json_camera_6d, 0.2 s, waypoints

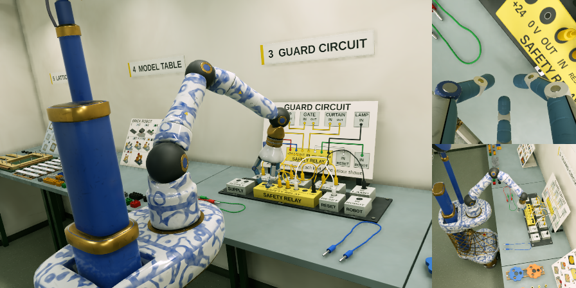R 189 142 1345, -14 93 33, 92 25 -31, 29, tips 0 -23 147, 19 12 147, -20 12 146. Base. Camera 1322, -12 -96 -24
{"arm": {"position": [0.189, 0.142, 1.345], "rotation": [0.368, -0.256, 0.894, 0.919, 0.246, -0.308], "gripper": 0.029, "thumb": [0.000, -0.023, 0.147], "index": [0.019, 0.012, 0.147], "middle": [-0.020, 0.012, 0.146]}, "base": [0.000, 0.000, 0.000]}

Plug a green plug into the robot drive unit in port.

{"arm": {"position": [0.139, 0.151, 1.368], "rotation": [0.427, -0.255, 0.867, 0.869, 0.382, -0.316], "gripper": 0.029, "thumb": [0.000, -0.022, 0.147], "index": [0.019, 0.012, 0.147], "middle": [-0.020, 0.012, 0.147]}, "base": [0.000, 0.000, 0.000]}
